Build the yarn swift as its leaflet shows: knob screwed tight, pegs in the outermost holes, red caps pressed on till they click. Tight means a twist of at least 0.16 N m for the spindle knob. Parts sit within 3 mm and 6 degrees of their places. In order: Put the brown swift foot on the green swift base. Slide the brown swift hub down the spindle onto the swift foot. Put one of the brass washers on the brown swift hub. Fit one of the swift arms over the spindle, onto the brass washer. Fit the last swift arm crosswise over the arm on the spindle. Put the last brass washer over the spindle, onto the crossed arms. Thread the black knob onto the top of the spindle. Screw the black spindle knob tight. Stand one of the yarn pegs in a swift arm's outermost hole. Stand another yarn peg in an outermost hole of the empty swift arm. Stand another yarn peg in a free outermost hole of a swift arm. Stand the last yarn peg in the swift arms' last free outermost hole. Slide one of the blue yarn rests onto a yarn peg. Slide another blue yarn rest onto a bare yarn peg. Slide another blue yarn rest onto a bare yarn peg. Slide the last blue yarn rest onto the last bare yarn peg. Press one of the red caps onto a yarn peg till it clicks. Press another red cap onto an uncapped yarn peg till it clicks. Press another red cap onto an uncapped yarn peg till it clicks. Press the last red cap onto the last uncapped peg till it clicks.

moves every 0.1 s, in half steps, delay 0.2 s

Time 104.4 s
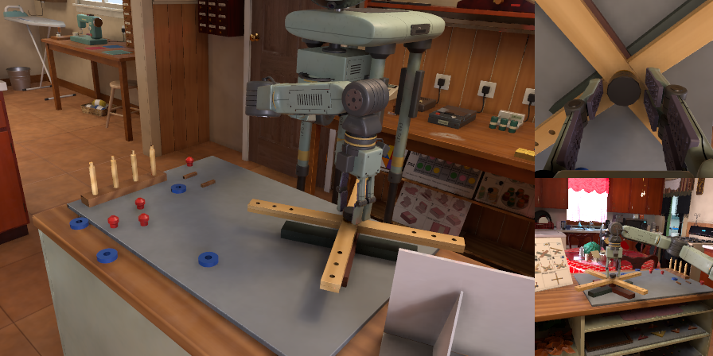C524 R548614463501600500565499424047e499574535

R502500501500412500500e503494499
R500500500500432500460e500482504
R500500500500466500460
R500500500500496500460
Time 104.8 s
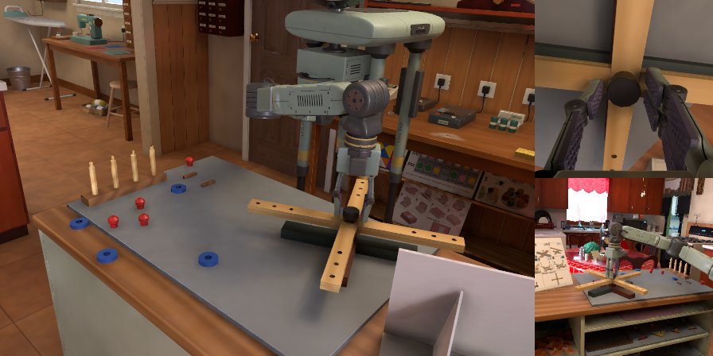C524 R548615463500600500599500486047e499575535

R500500500500530500460
R500500500500558500464
R500500500500584500500
R500500500500600500500
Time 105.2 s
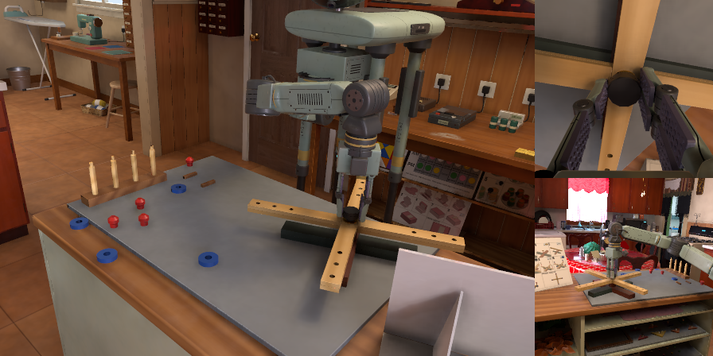C524 R548615463500600500598500479035e499573536

R500500500500604500500
R500500500500606500500
R500500500500606500500
R500500500500608500500
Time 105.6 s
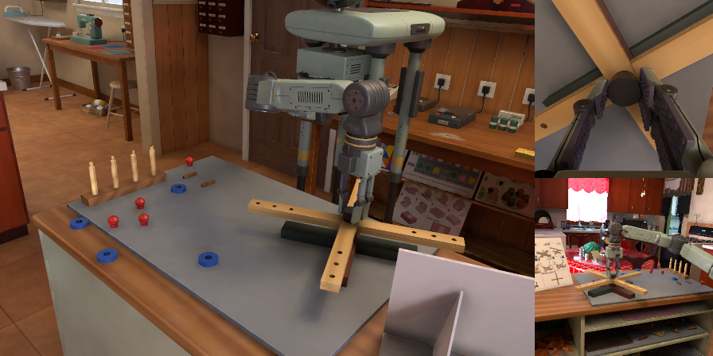C524 R548615463500600500559500419034e499571536

R500498500500608500500
R500498500500606500500
R500498500500606500500
R498498499500606500500
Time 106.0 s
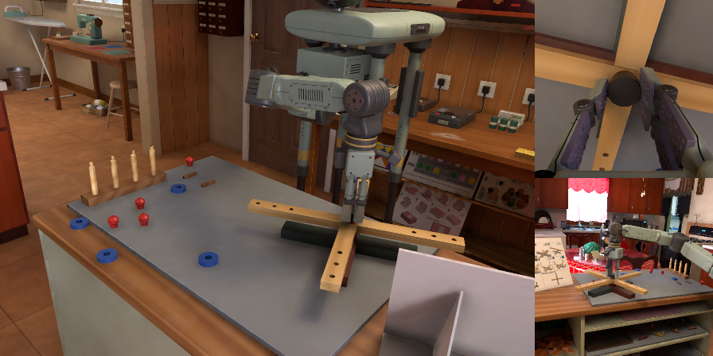C524 R548615463500600500481500402034e499568537

R498498499500606500500
R498498499500608500500
R500498500500608500500e501494503
R500498500500606500500
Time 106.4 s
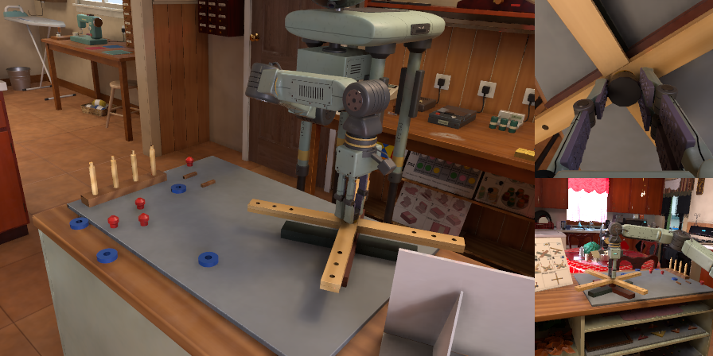C524 R548615462500600500416500445034e500565538

R500498500500608500500
R499498502500608500500e498504499
R499498502500608500500
R499498502500604500500
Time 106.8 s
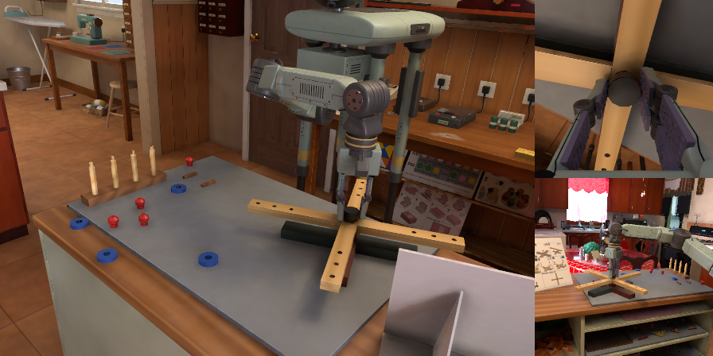C524 R548615462500600500403500523034e501562539

R499498502500596500500e500498500
R499498502500586500500e495514496
R499498502500570500500
R499498502500556500500
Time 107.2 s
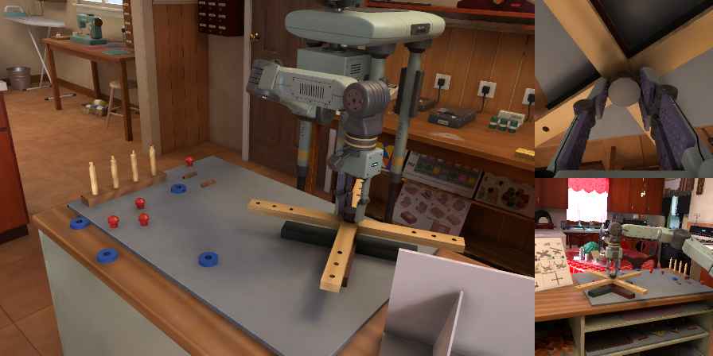C524 R548615462500600500445500583034e501563539

R499498502500548500500
R499498502500542500500
R499498502500526500500
R499498502500510500500
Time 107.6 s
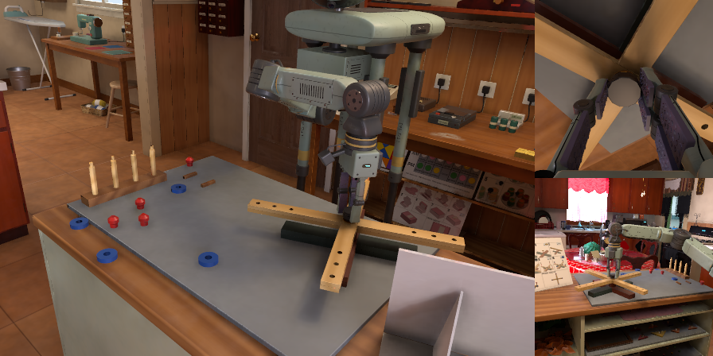C524 R548615462500600500484500599034e501563539

hold
hold
R499498502500520500500e498506499
R499498502500536500500e495516496
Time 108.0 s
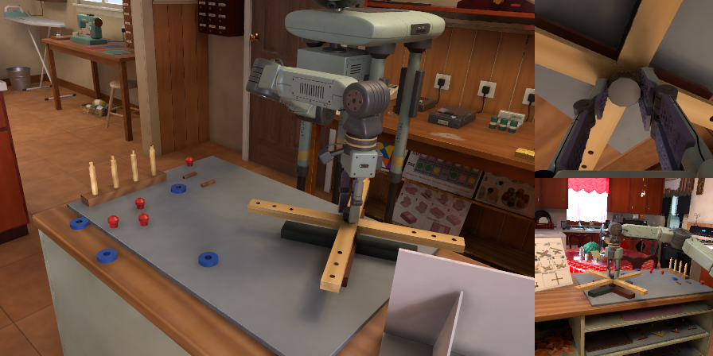C524 R548615462500600500492500600034e501562539

R499498502500526500500
hold
hold
R500498500500502500515
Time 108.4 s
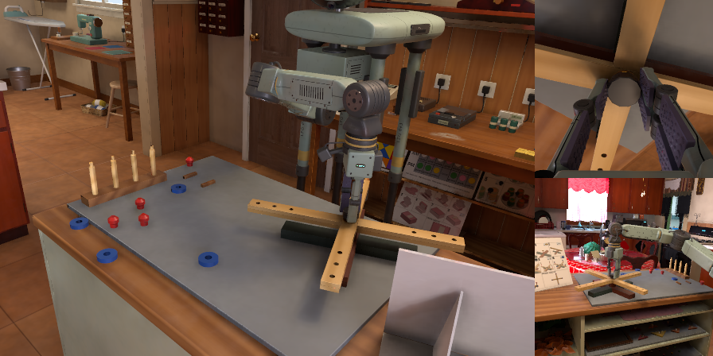C524 R548615462500600500509500600034e500564538

hold
hold
hold
hold
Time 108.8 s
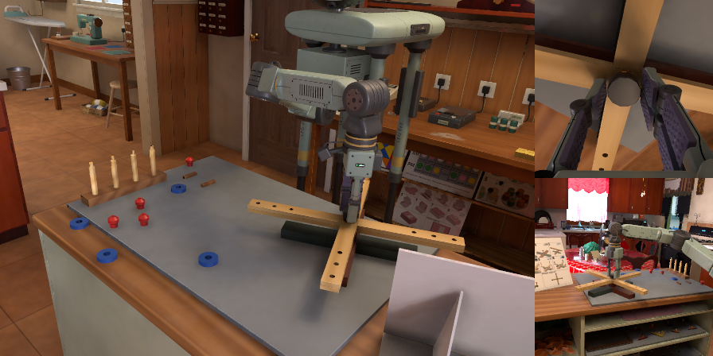C524 R548614462500600500510500600043e500564538

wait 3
R500496500
R500480500
R499464502500500500483
R493458506
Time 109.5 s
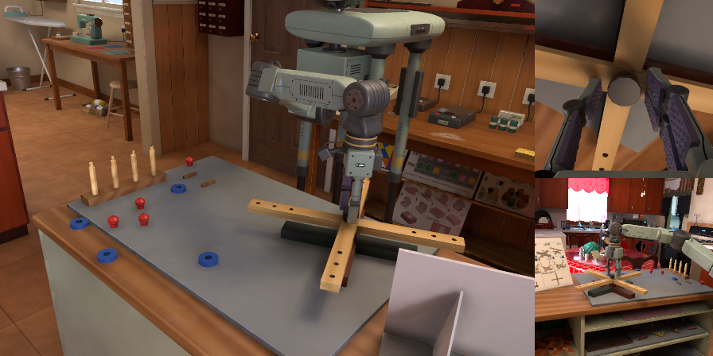C524 R548614462500600500510500600049e500564538

R481460510
R460468518
R441472528
R421478539
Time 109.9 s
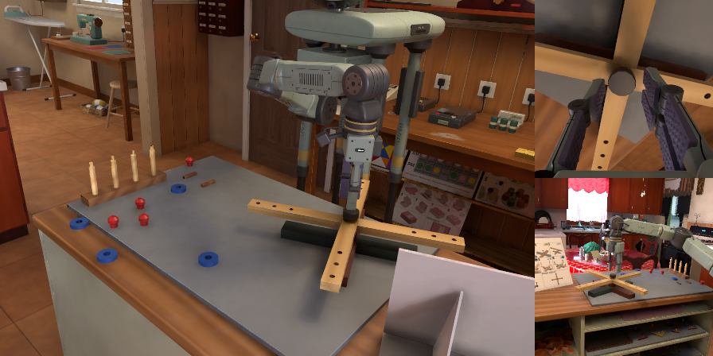C524 R546606464500600500510500600038e501560540

R410486546
R403490547e435500558
R403494547
R403496547
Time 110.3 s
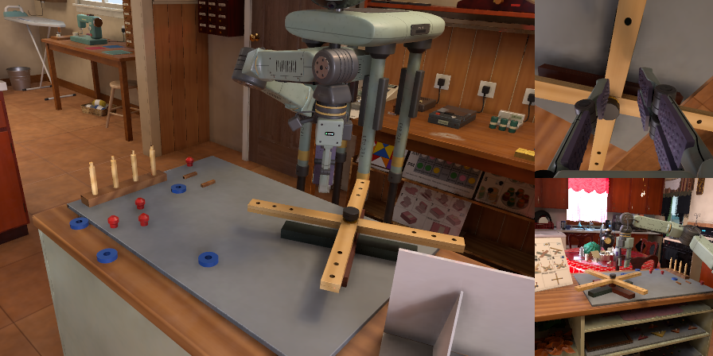C524 R530601471500600499510501600032e489557551

R403496547
R401498548
R402498549
R402498549
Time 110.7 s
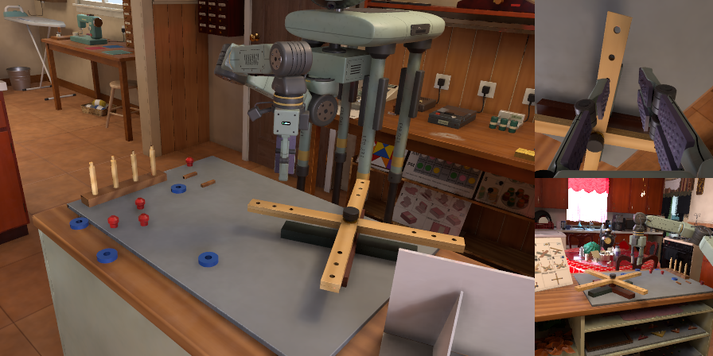C524 R509600482500600499510501600032e476557565

R403496547
R403496547
R403498547
R403498547e476514549
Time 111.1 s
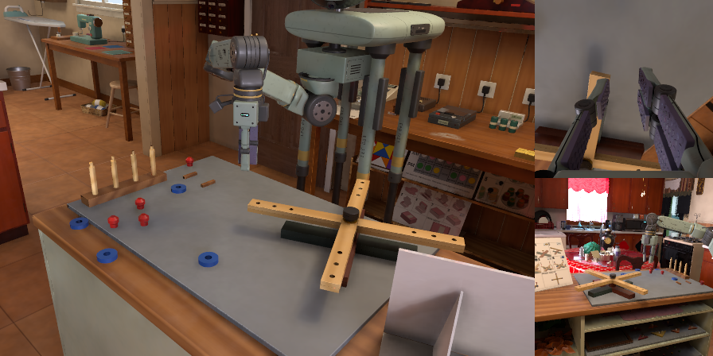C524 R487599493500600499510501600032e468558579

R403496547
R401496548
R401498548
R403498547
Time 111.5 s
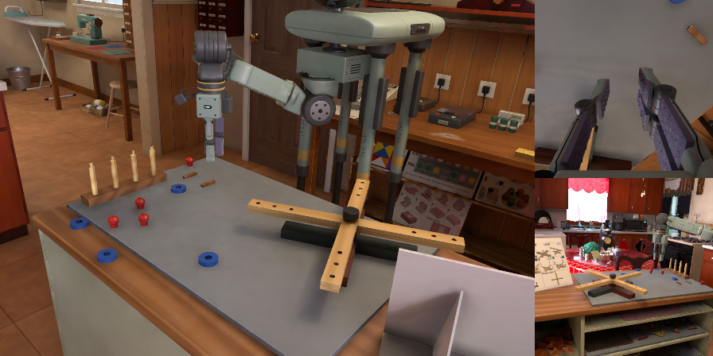C524 R466599503500600499509501600032e463561591

R401498548
R401496548
R402498549
R405502548
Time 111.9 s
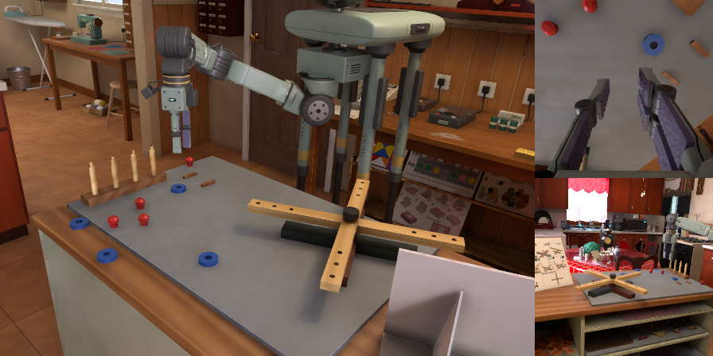C524 R444598514500600500510500600032e460562599

R406506546
R416510541
R430514534
R457518521
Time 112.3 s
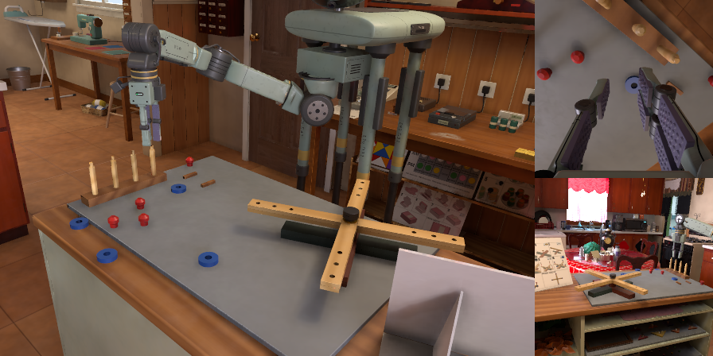C524 R423598524501600500509500600032e459564602

R477520510
R493512501
hold
R500500500
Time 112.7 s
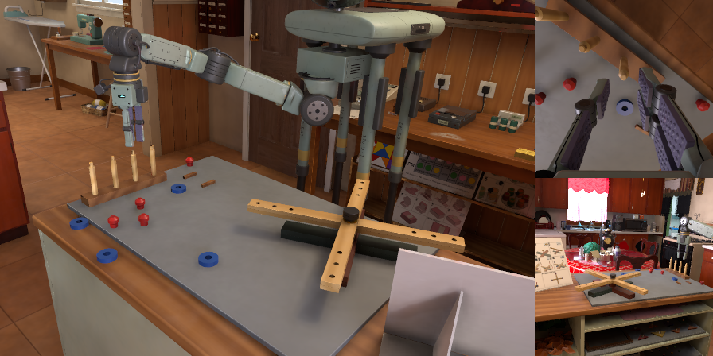C524 R412602529500600500510500600032e458567603

hold
R500502500
R500512500
R500526500
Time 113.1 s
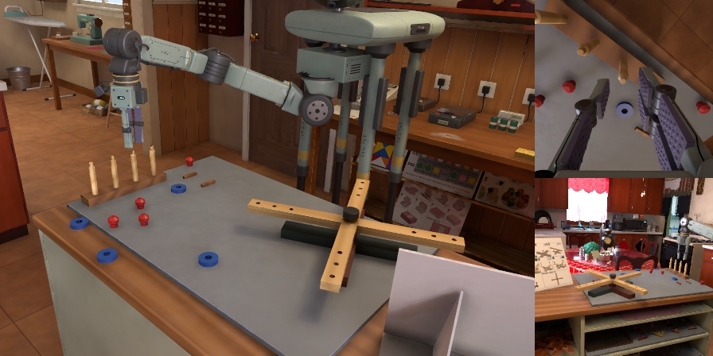C524 R412602530500600500510500600032e458567603

R500542500
R500552500
R501546498
R502532501
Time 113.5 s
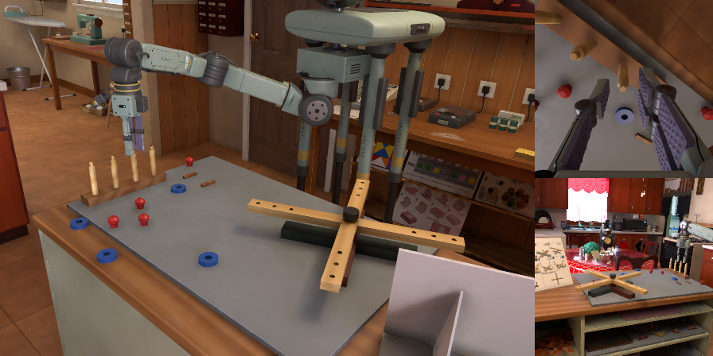C524 R412609530500600500510500600032e457569605

R502520501
R500512500
hold
R500502500
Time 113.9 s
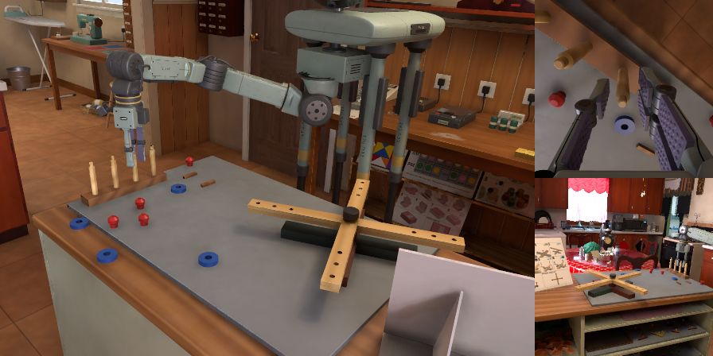C524 R412616530500600500510500600032e456573607

R500500500500500500468
hold
hold
hold
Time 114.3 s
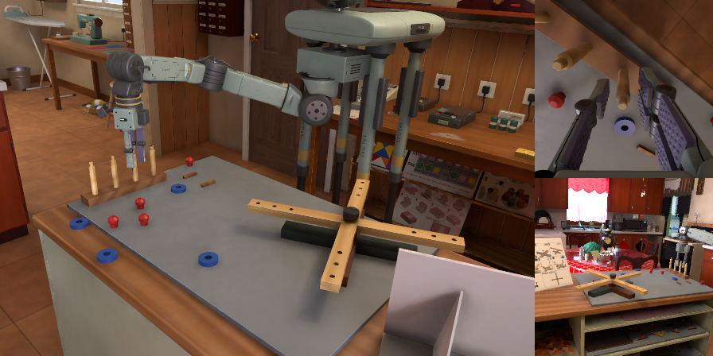C524 R412616530500600500510500600031e456573607

hold
hold
hold
hold
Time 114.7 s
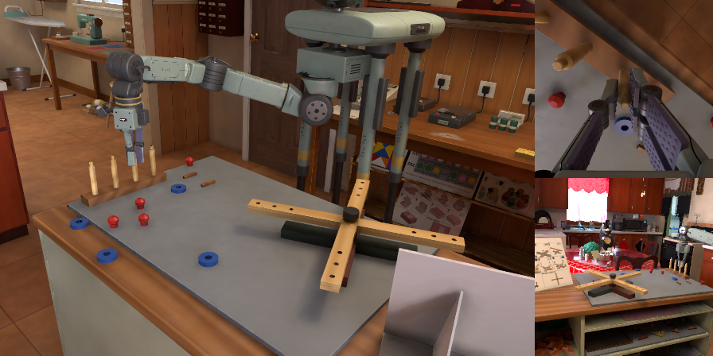C524 R412616529500600500510500600012e456573607

hold
hold
R500482500
R500464500
R507456499
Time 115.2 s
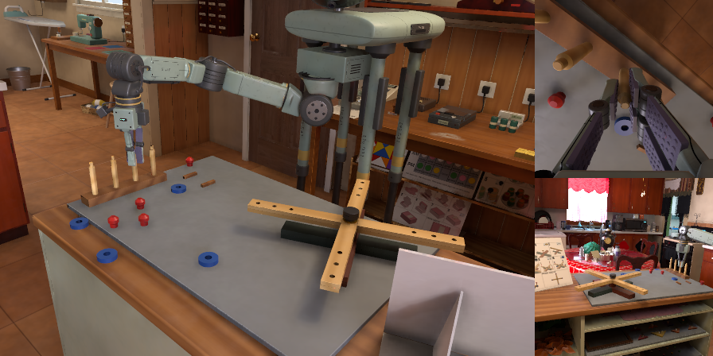C524 R412616530500600500510500600011e456573607

R518458499500498500500
R540462497502494501500
R563468493500488500500e503488514
R586474490501484498500
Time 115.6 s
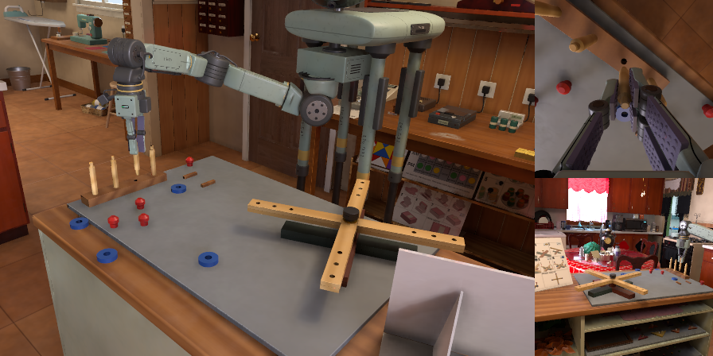C524 R415607529499600500508500600011e457569606

R601478489501482498500
R608482490501480498500
R610488489501480498500
R609492488501480498500
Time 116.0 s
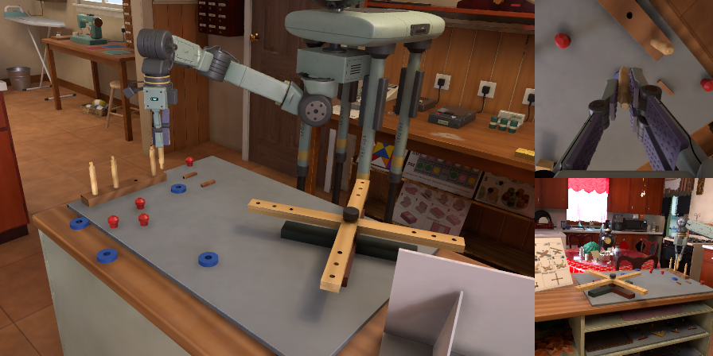C524 R435601527499600500496500600011e458566610

R609492488502480496500
R613490488501480498500
R613490488499480497500
R610492489499480497500
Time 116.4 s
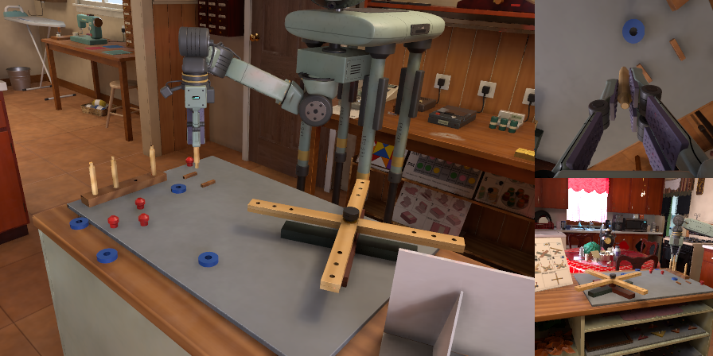C524 R459599525499600500481499598011e459563612

R609492488501480498500e504492469
R611492487501480498500
R611492487501482498500
R613490488501480498500
